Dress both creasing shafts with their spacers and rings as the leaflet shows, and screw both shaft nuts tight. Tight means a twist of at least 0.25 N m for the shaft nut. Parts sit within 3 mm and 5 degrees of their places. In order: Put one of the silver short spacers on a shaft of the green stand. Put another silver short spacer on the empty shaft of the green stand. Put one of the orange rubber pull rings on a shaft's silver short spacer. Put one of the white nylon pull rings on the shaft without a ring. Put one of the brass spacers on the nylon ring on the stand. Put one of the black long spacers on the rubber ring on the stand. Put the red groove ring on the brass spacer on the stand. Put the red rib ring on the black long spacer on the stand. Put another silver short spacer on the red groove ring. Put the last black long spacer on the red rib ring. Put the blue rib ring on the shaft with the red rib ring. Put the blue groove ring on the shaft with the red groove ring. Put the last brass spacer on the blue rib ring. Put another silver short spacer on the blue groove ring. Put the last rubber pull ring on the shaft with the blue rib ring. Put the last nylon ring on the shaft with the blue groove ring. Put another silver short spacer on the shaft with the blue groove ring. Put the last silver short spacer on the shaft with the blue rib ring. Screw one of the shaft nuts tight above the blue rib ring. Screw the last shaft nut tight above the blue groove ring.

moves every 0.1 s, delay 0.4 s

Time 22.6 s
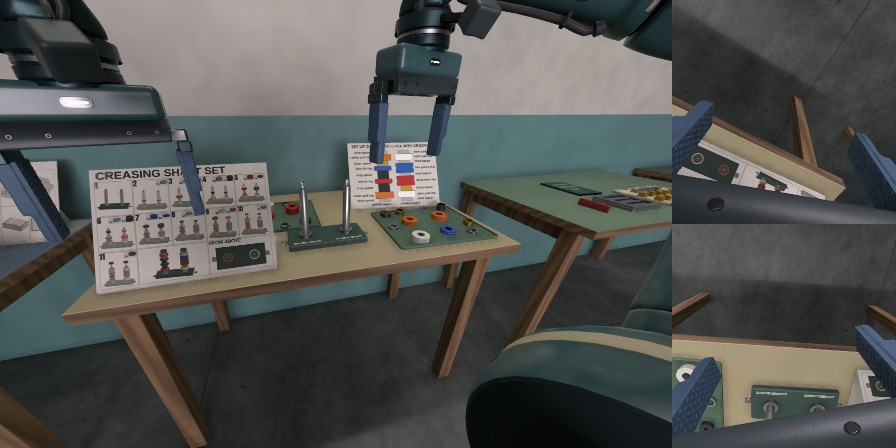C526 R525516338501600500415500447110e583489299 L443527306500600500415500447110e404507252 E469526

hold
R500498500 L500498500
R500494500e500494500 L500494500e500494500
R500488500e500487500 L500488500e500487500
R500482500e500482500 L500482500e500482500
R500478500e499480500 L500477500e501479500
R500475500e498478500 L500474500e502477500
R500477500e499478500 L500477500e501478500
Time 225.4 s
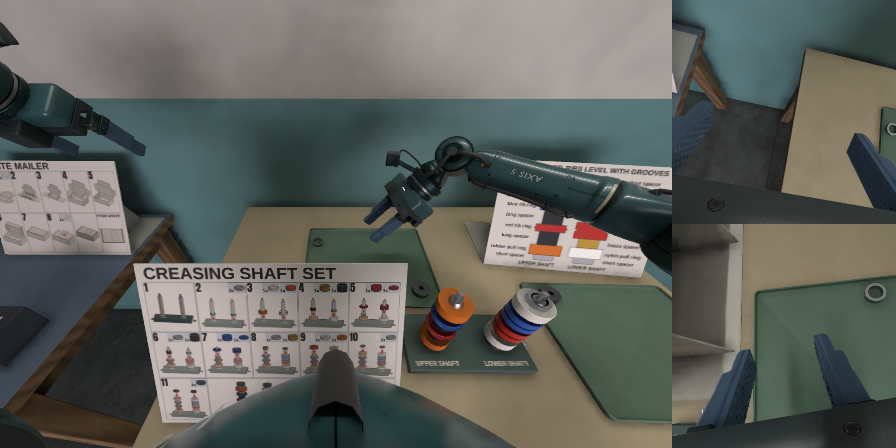C541 R512588346435575492489500599048e600547299 L395543348499579561600500501110e367527250 E500541

R469521536500516497500
R470523534500516497500
R473527530500513497500
R477530525501510498500
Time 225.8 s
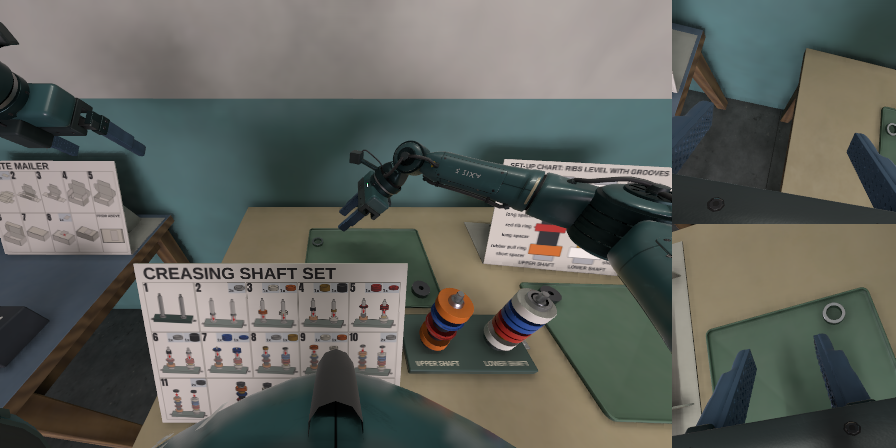C541 R497595362438578506510500600048e583548307 L395543348499579562600500501110e367527250 E500541

R485530517501506498500
R492526509
R498515504
R500505502
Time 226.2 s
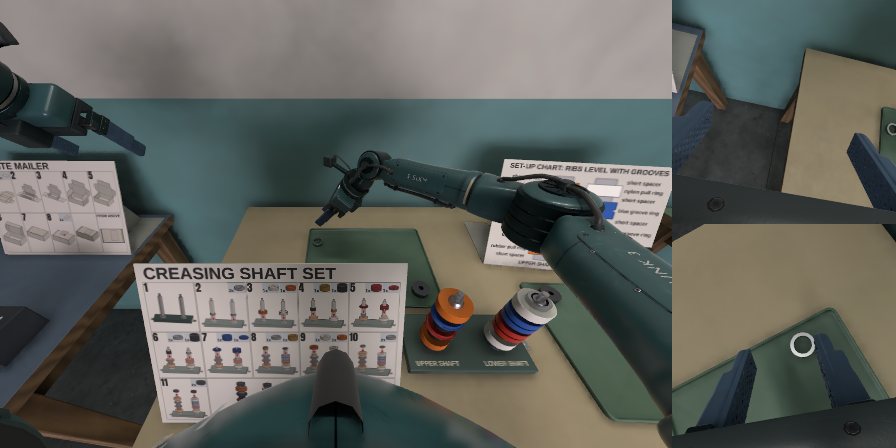C541 R484606375443580517530501596048e563552311 L395543348499579562600500501110e367527250 E500541

hold
R500500500500501500500
hold
hold
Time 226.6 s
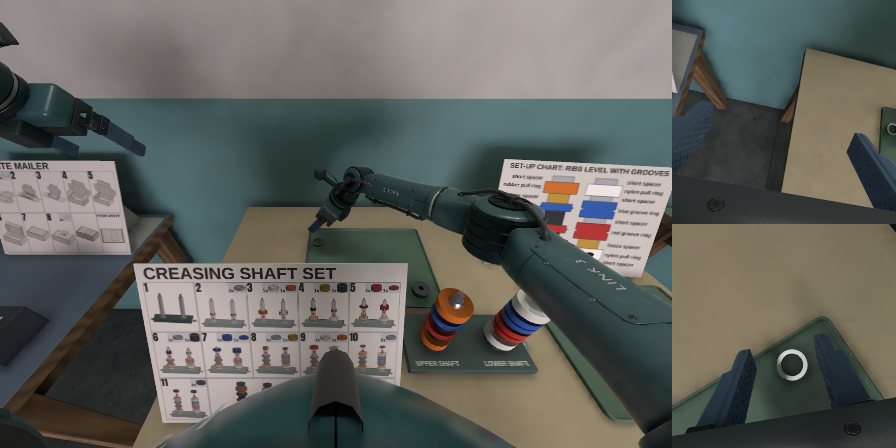C541 R481614379445581519533500594048e557556310 L396543348499579561600500501110e367527250 E500541

hold
hold
R499514499
R499527499
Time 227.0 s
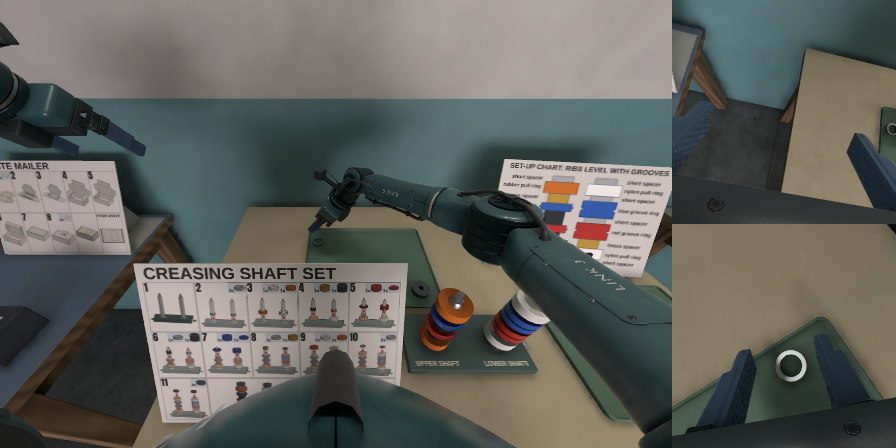C541 R481614379445581520534500594048e557555311 L395543348499579562600500501110e367527250 E500541

R498533499
R499530500
R500524499
R500517500
R500510501
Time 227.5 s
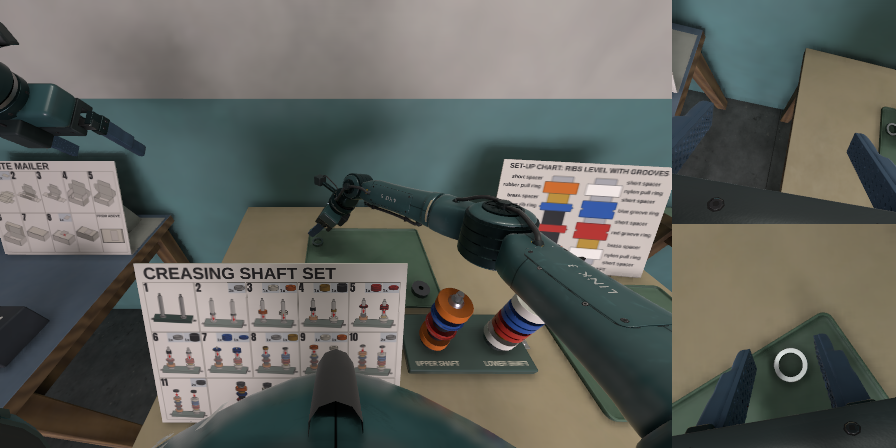C541 R480622379445581520534500594048e554561309 L395543348499579562600500501110e367527250 E500541

R500505500
hold
hold
hold
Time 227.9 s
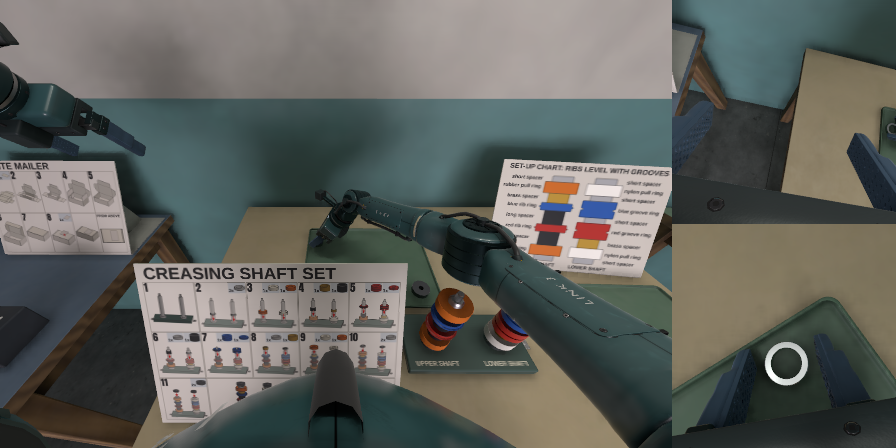C541 R480631379445581520534500594048e550565308 L395543348499579562600500501110e367527250 E500541

R500500500500499500476
hold
R500500500500500500500
hold
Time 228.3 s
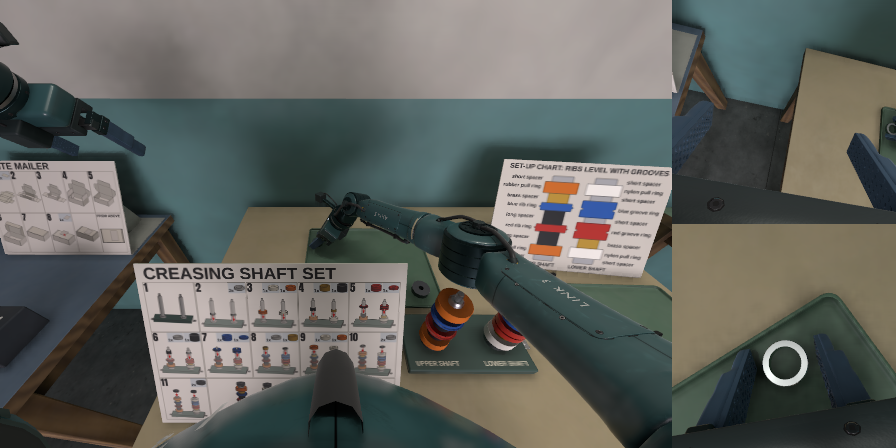C541 R480632378445581520534500594048e550565308 L395543348499579562600500501110e367527250 E500541

hold
hold
R500495500
R500487500
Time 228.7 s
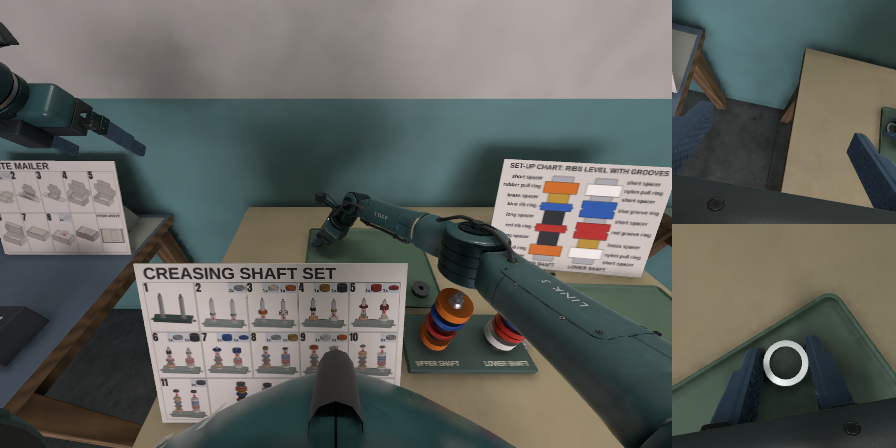C541 R480632378445581520533500594034e550565308 L395543348499579562600500501110e367527250 E500541

R500477500
R500471500
R501469499
R501472499
R501479500
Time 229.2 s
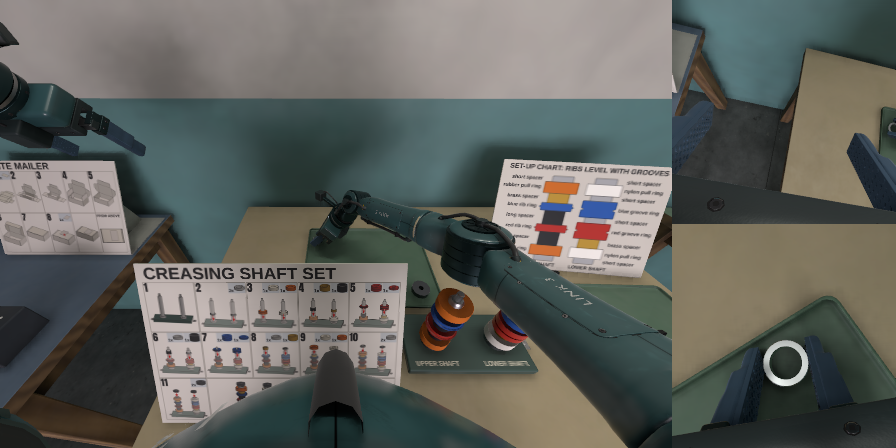C541 R480628379445581520533500594034e553562309 L395543348499579562600500501110e367527250 E500541

R500490500
hold
hold
R505488493500497500500
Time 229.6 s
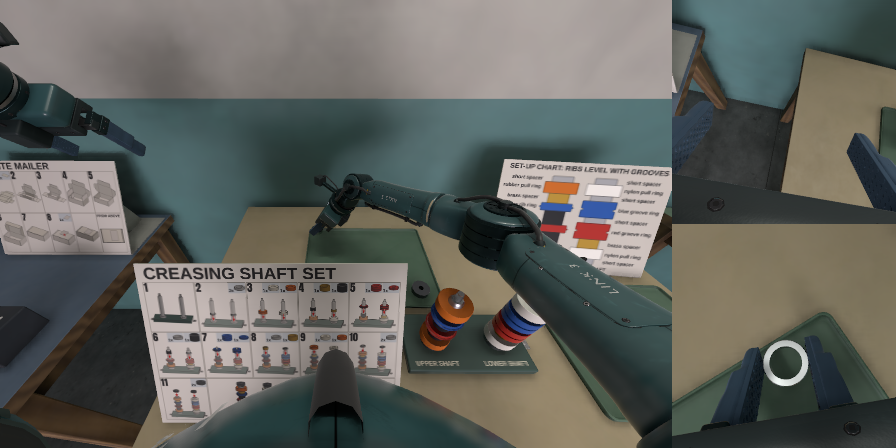C541 R481616378445581520533500594034e558556310 L395543348500579562600500501110e367527250 E500541

R511476485500493499500e524483502
R519469478499490498500e532479500
R523469471499487498500e538480496
R527471466499486497500
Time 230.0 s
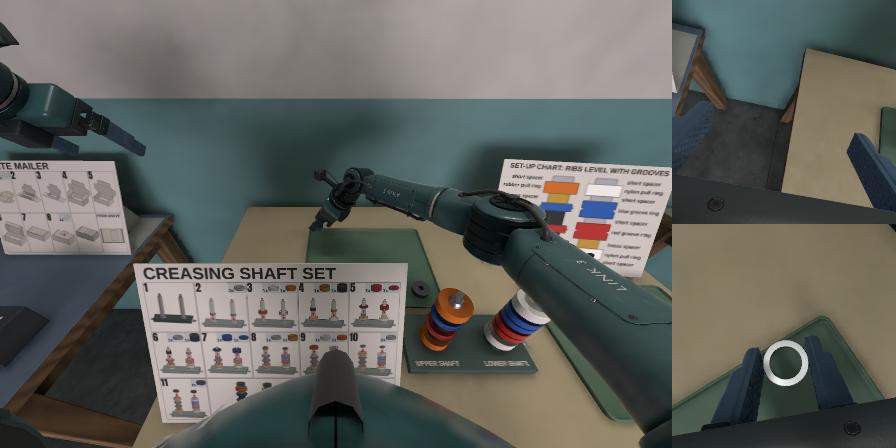C541 R481614378445581519533500594034e560555311 L395543348499579561600500501110e367527250 E500541

R529474463499485496500
R530476462498485497500
R531479461498485497500
R531481461499485497500
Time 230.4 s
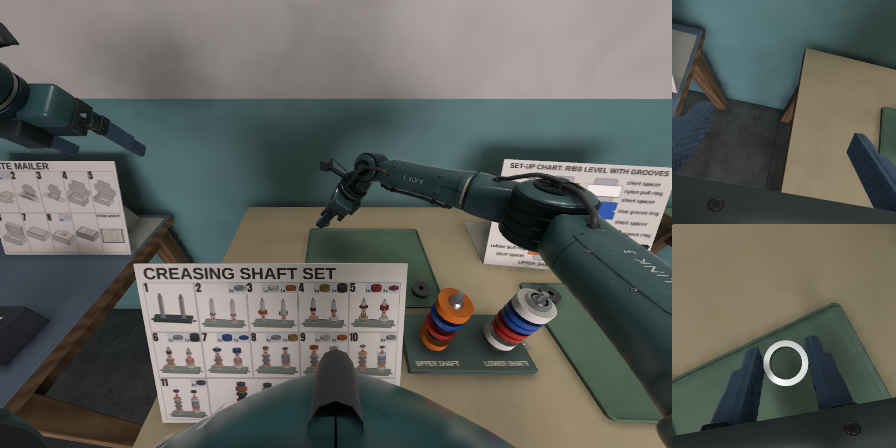C541 R489601368445583511518499598034e576546309 L395543348500579562600500501110e367527250 E500541

R531482460500485498500
R532483460500486499500
R533484460499487500500
R533485461498488501500
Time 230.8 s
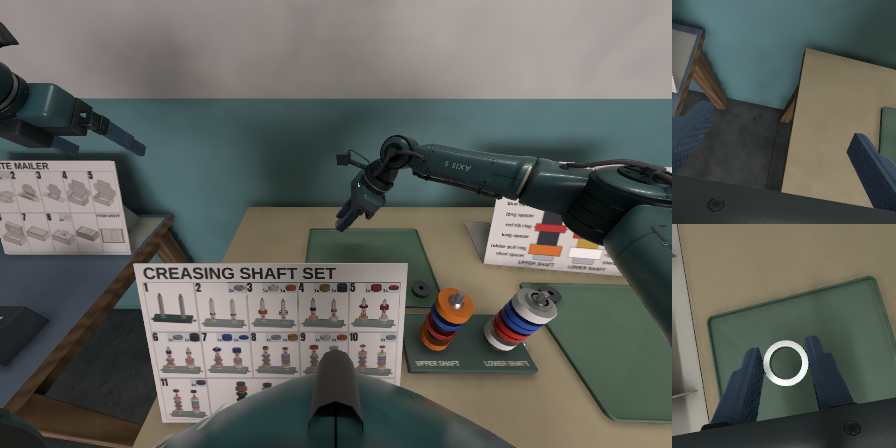C541 R503591351448585498496499600034e591540304 L395543348500579562600500501110e367527250 E500541

R533486460498489502500
R533486460499490503500e531495469
R534486461499490503500
R535487462498491503500
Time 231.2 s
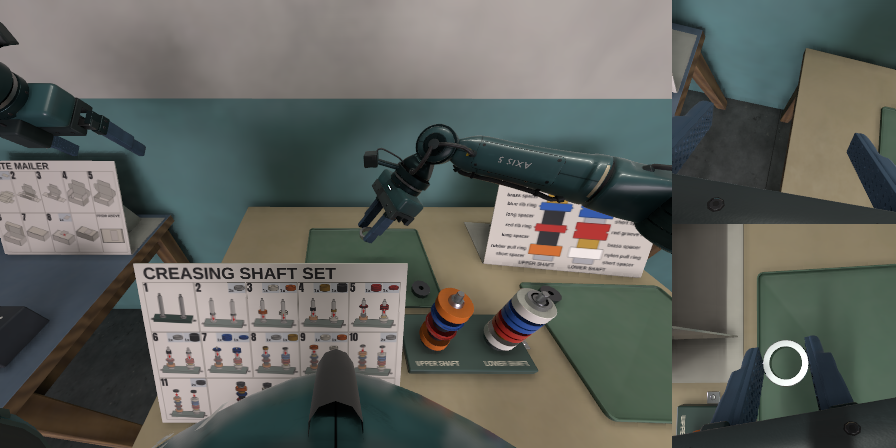C541 R517584335450586489476499597034e606539294 L395543348500579562600500501110e367527250 E500541

R535488462498492504500
R534493463498492503500
R531498467498492502500
R524507476498493501500
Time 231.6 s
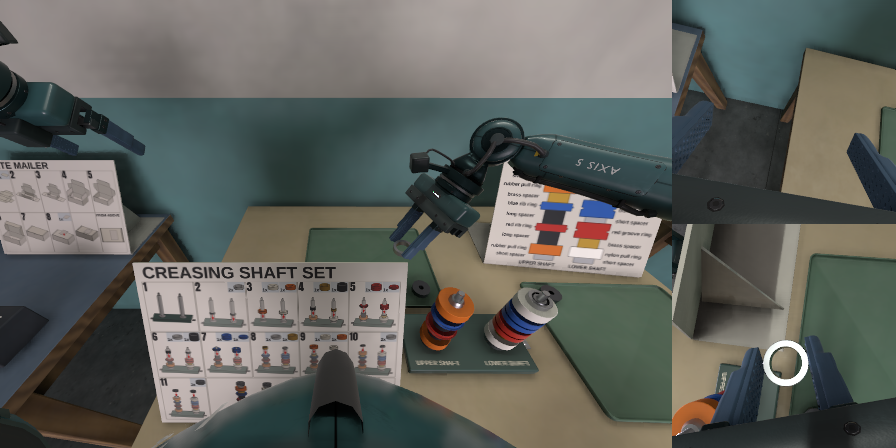C541 R531577318449584481463499593034e619537280 L396542348500579562600500501110e367527250 E500541

R516515485499495501500
R508512492499497500500
hold
hold
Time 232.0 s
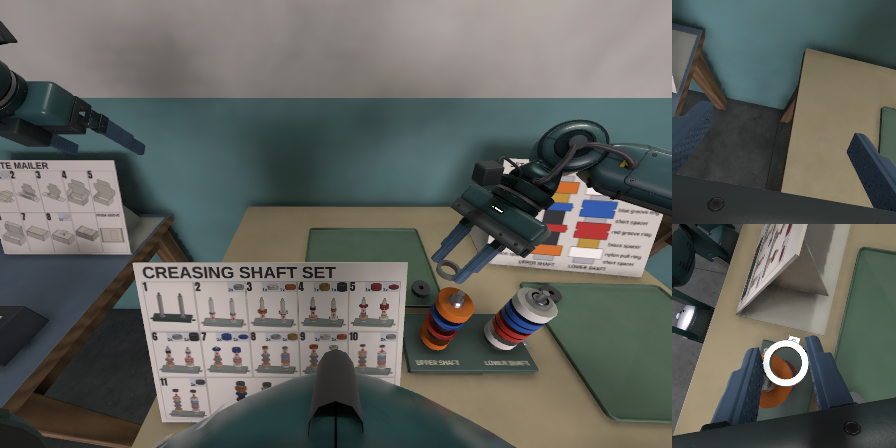C541 R545575303448581473453499588034e628539265 L396542348500579562600500501110e367527251 E500541

hold
R500507501
R500513500
R500516500
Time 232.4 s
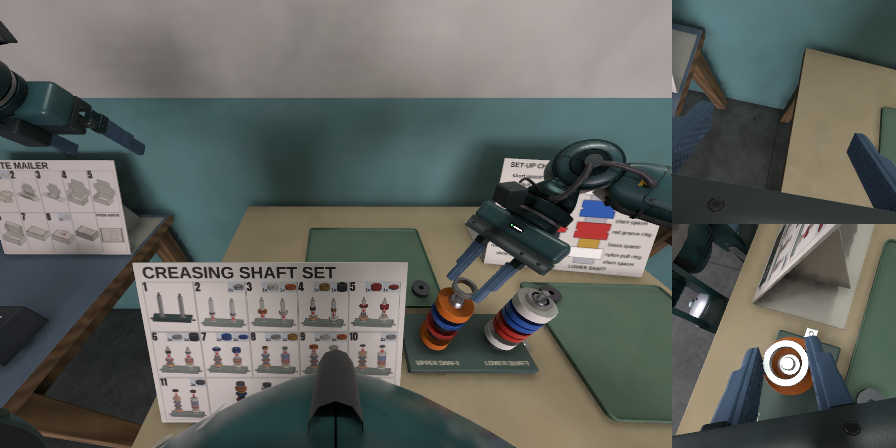C541 R548579300449581470449500586034e629540263 L395542348499579562600500501110e367527250 E500541

R500515500
R500513500
R500511500
R500507500
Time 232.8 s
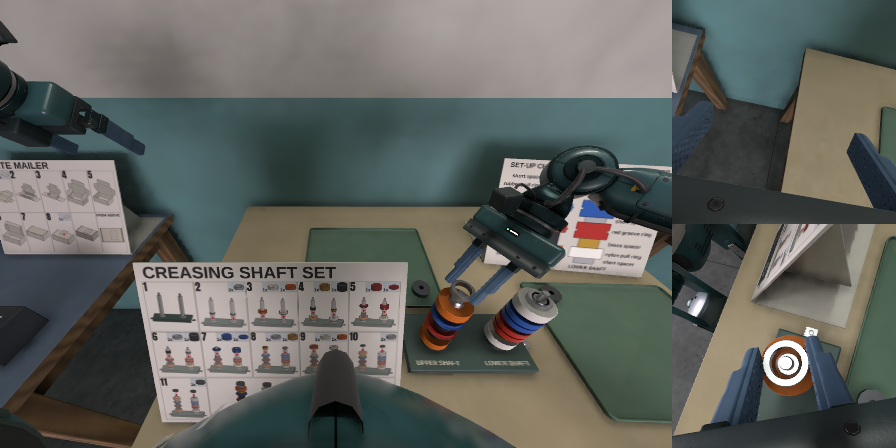C541 R548583300449581470449500586034e629541263 L395542348499579562600500501110e367527250 E500541

hold
hold
R500502500500500500514
hold
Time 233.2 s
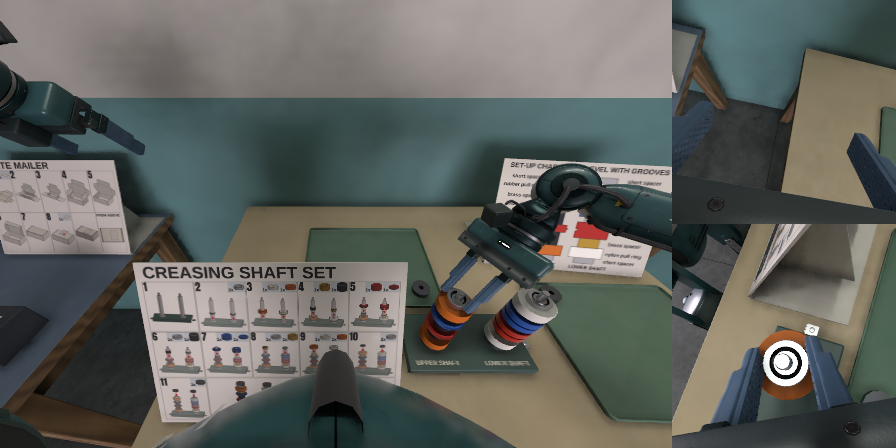C541 R548588300449581470449500586034e629542263 L395542348499579562600500501110e367527251 E500541

hold
hold
R501498500
R502486501
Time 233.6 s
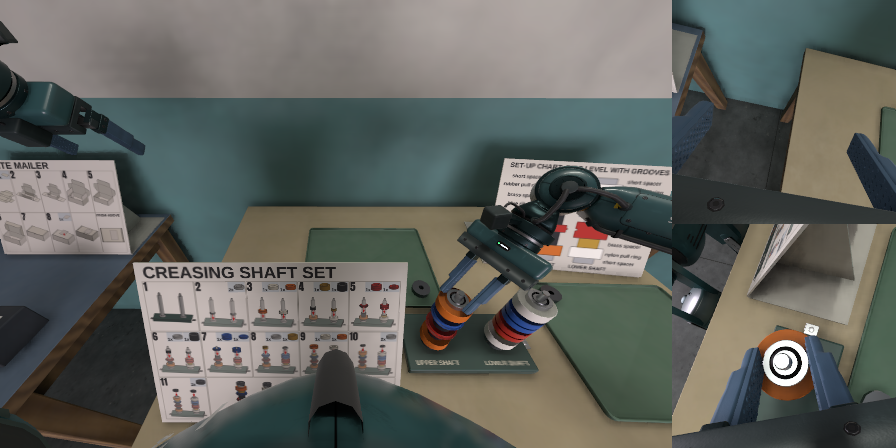C541 R548588300449581470449500586043e629542263 L396542348499579562600500501110e367527250 E500541

R504472504501500500509e501490500
R511467511502497497500
R519471519504495493500
R529486528506493490500
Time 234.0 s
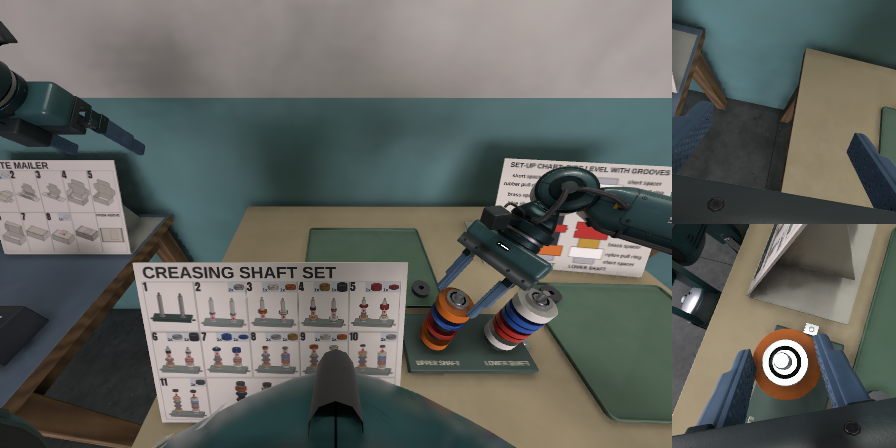C541 R549586301449581470449500586048e629542263 L395542348499579561600500501110e367527250 E500541

R537502532508492488500
R540512530509492488500
R542516526509491488500
R544518522509491488500
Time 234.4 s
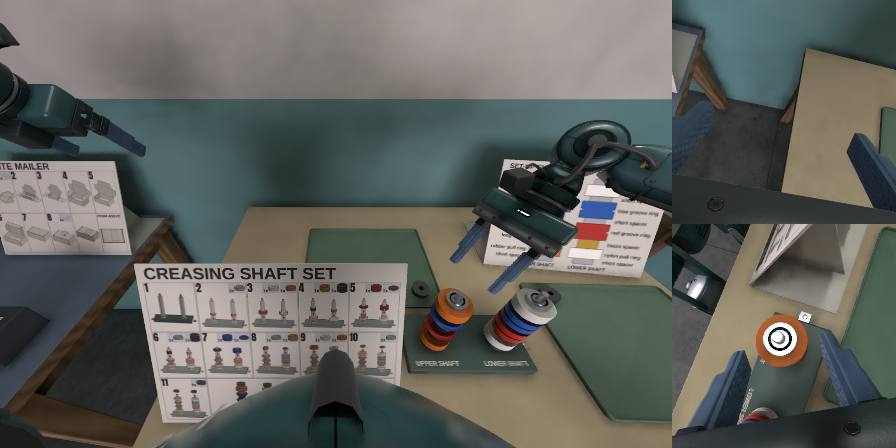C541 R557576309459587472444499583057e627538266 L395543348499579562600500501110e367527250 E500541

R546520519510491488500
R548521516511491489500e505500487
R548521513510490490500e507501484
R548521510509490491500e506502484
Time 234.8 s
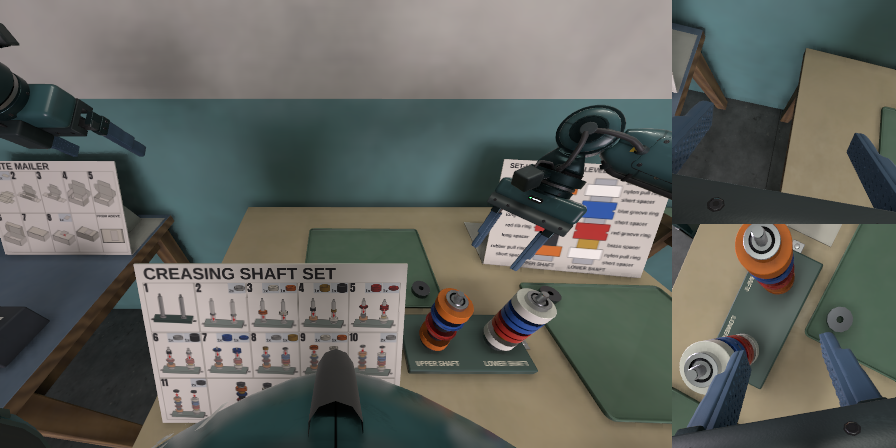C541 R575581321477595480434499575057e627538268 L395543348499579562600500501110e367528250 E500541

R548522507508490493500
R549521504507490494500
R549522501506491495500
R547522499504492497500
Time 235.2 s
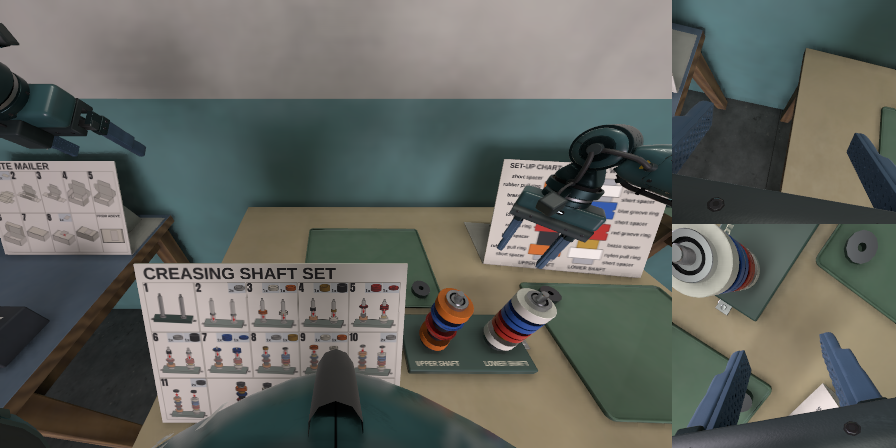C541 R595590327493599493423499564057e629539262 L395543348500579562600500501110e367527250 E500541

R544523497503493498500
R540526495501496499500
R534528493499498500500
R522528495
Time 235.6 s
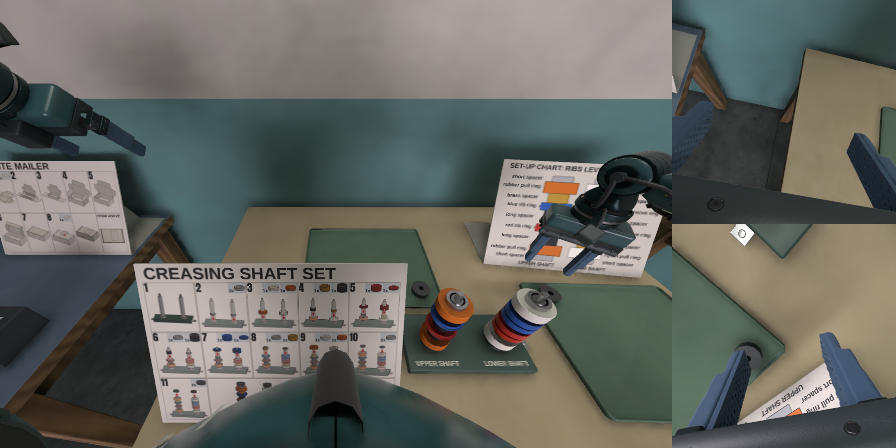C541 R616600328500600501415499553057e632541254 L395543348500579562600500501110e367527250 E500541

R511524497
R504514499500500500500
hold
R500500500
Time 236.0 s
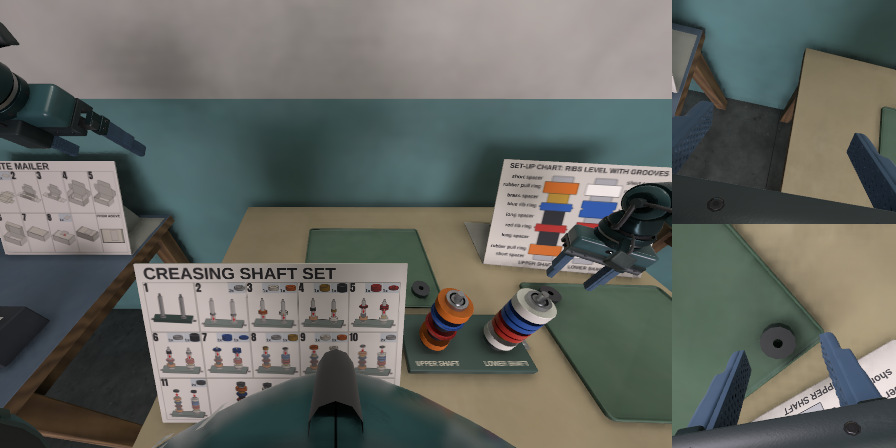C541 R630612326500600500413500549057e632543252 L395543348499579562600500501110e367527250 E500541

hold
R500502501500501500500
R504511507500505500500
R508521512500508500500
R508528512499507500500
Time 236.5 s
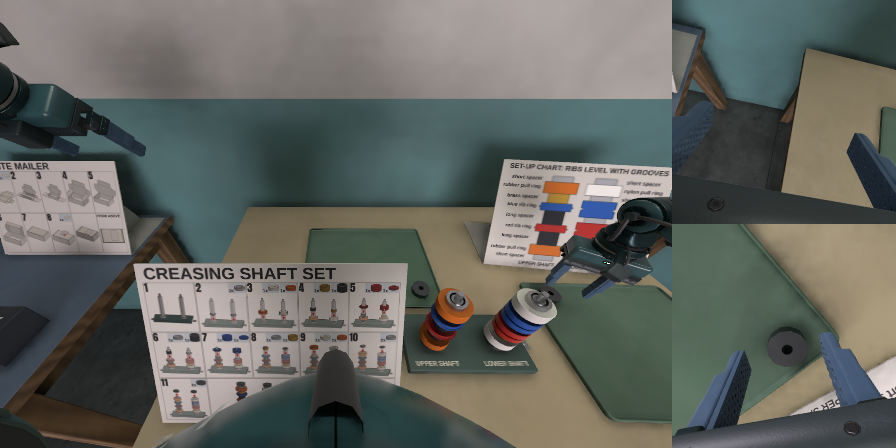C541 R631615326500600500413499549057e632543252 L395543348499579562600500501110e367527250 E500541

R507530510500504499500
R504526506500502499500
R502518502
R500510501
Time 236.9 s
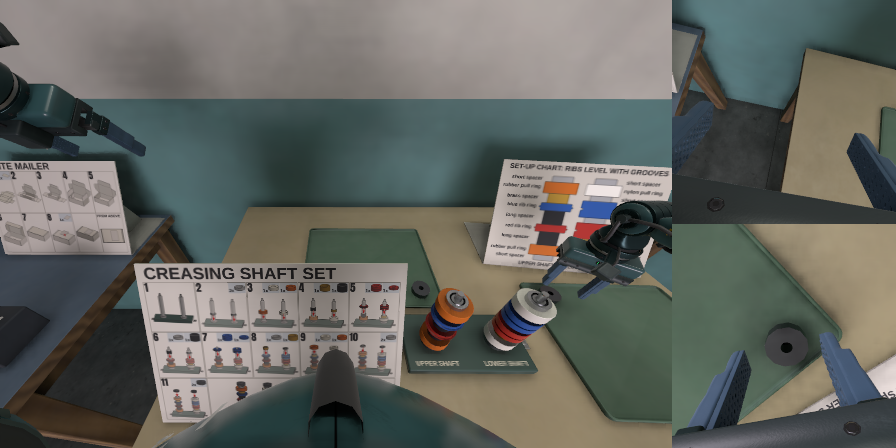C541 R633622329499600500417499556057e630546258 L395543348499579562600500501110e367527250 E500541

R500505500
R500502500
hold
R500500500500500500476
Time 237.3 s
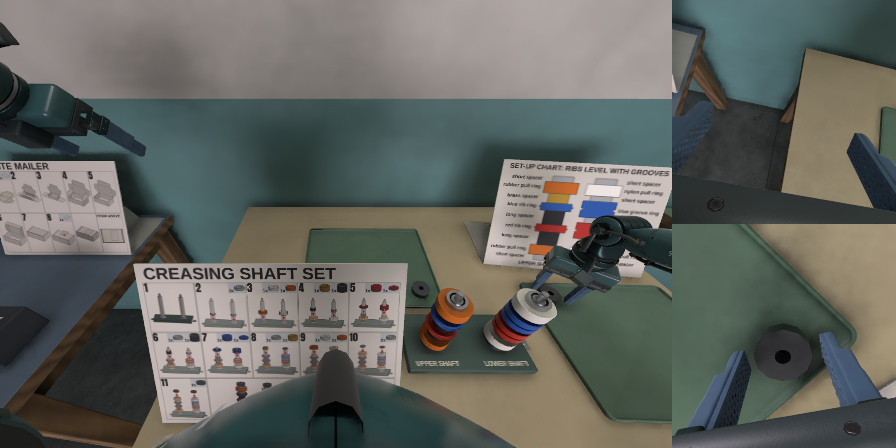C541 R635632331500600499419500558057e628549262 L395543348499579562600500501110e367527250 E500541

hold
hold
hold
R500498500
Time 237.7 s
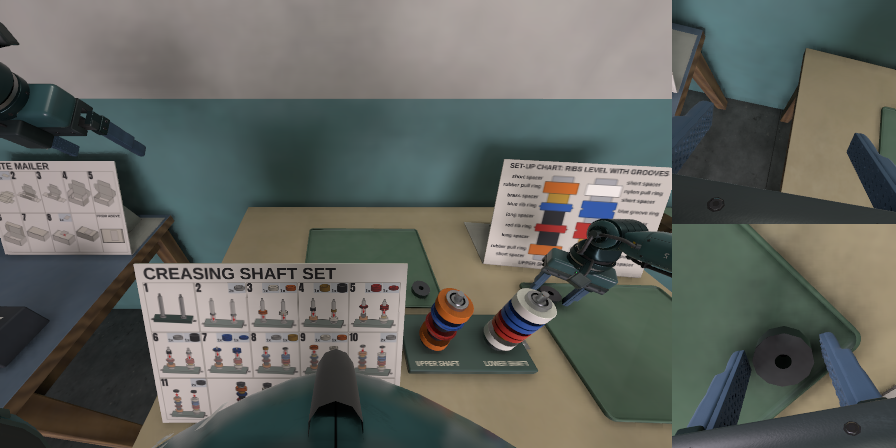C541 R635632331500600500419500558056e628549262 L395543348499579562600500501110e367527250 E500541

R499490499
R498480498
R496472495
R494468492
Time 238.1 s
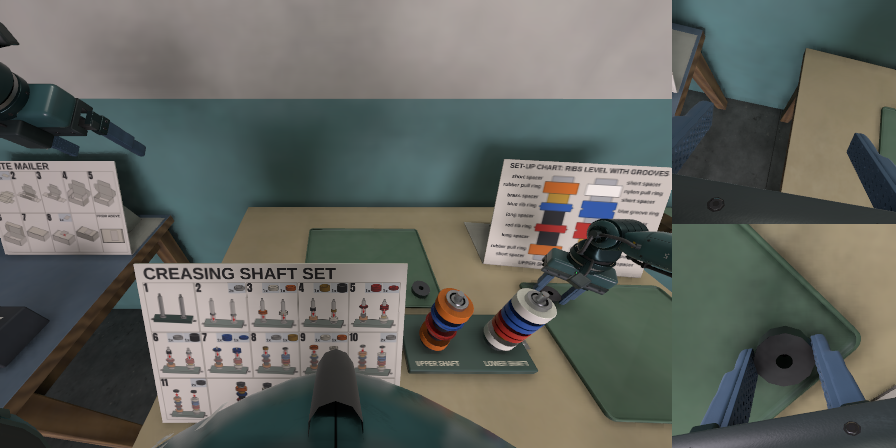C541 R635632331500600500419500558044e628549262 L395543348499579562600500501110e367527250 E500541

R493470490
R492475490
R495486493
hold
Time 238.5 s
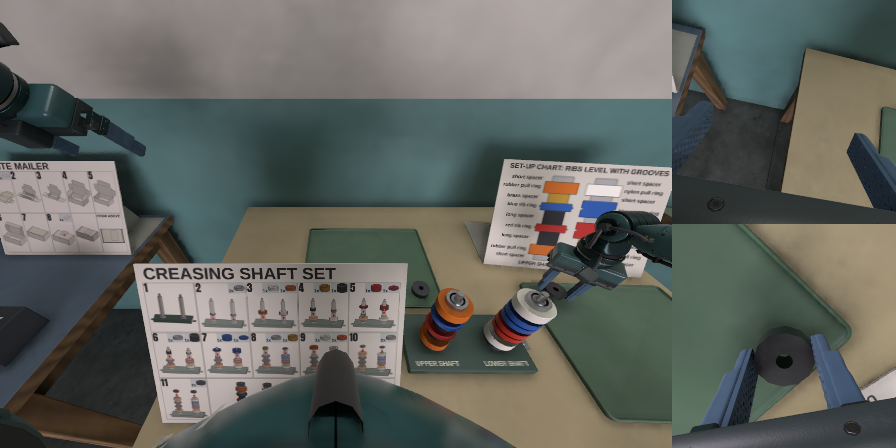C541 R634623330500600500419500558044e630545257 L395543348499579562600500501110e367527250 E500541

hold
hold
R489487498500497501500
R477475496500493501500
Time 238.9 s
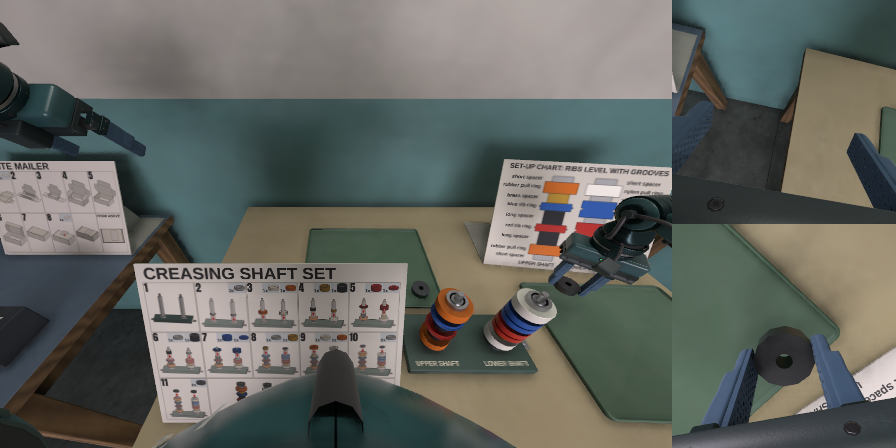C541 R631615326500600500419500558044e632544253 L395543348499579562600500501110e367527250 E500541

R467468494500491500500
R460467493500491500500
R456467493499490501500
R455466493499489501500e499493504 Le500501500
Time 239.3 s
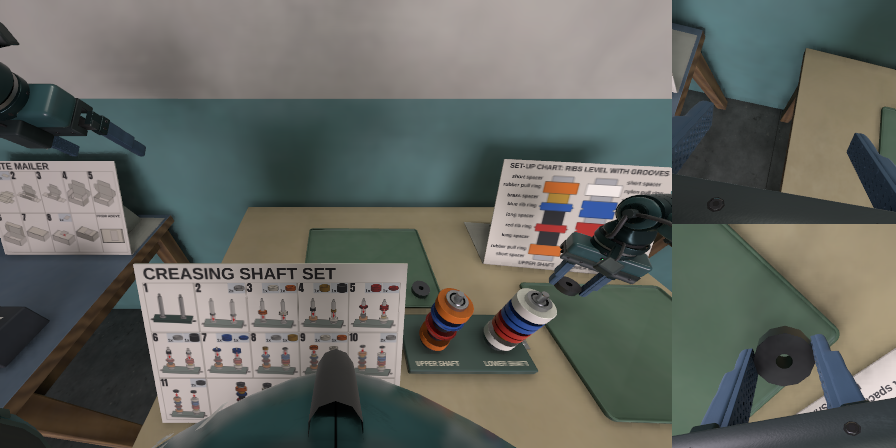C541 R628611326499600500417500556044e632543251 L395543348499579561600500501110e367527250 E500541

R455467492499488501500e498492508
R454467492499487501500
R453470491500486500500
R451472491500485500500
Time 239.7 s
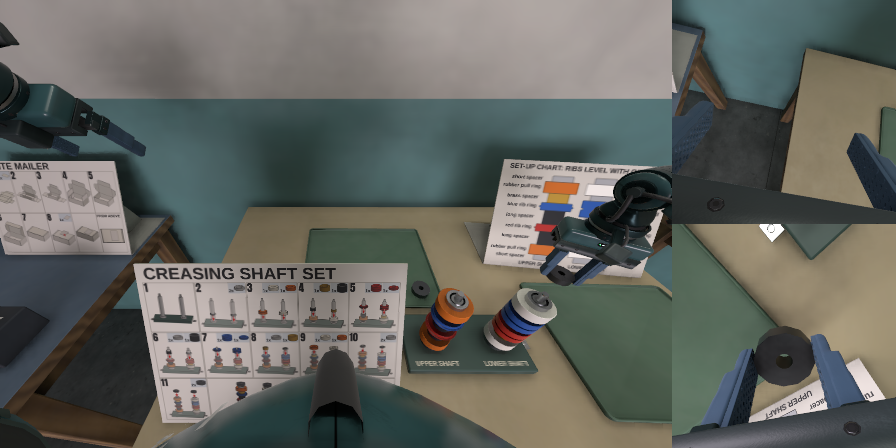C541 R611597322500600499410500543044e632540251 L395543348499579562600500501110e367528250 E500541

R450476490500484501500
R449480490500483501500
R448484489500483500500e489489528
R447488488500484500500
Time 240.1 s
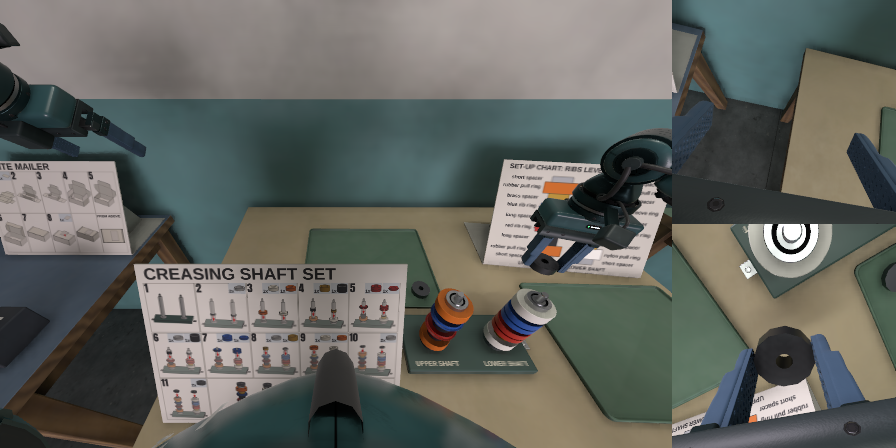C541 R591584318500600500403500524044e631538256 L395543348499579561600500501110e367528250 E500541

R448493487500486500500
R451500488500488501500
R462508491500491501500
R475513494500495501500
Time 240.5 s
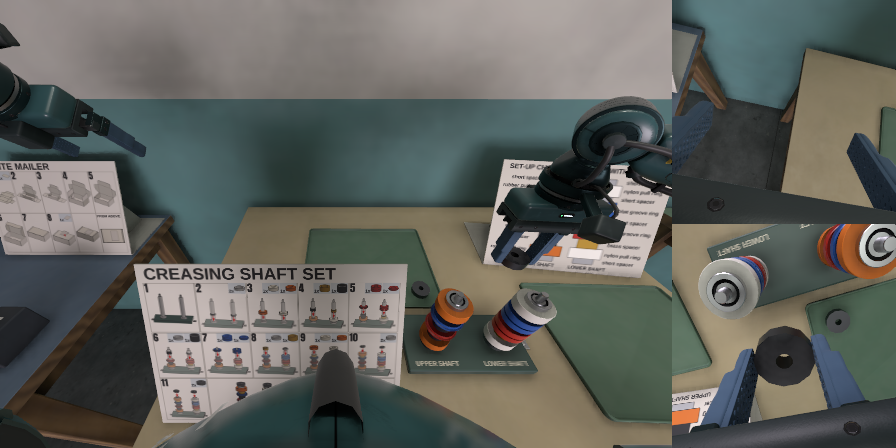C541 R569576313500600500400500499044e626534269 L395543348499579561600500501110e367528250 E500541

R488510497
hold
R499500499
hold
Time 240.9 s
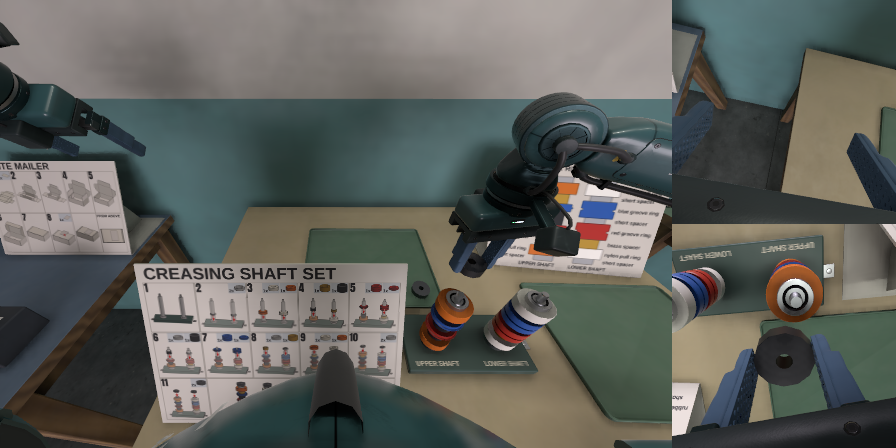C541 R551577308500600500402500483044e619534280 L396543348499579561600500501110e367528250 E500541

R500499499
R502501493
R503503486
R503504485
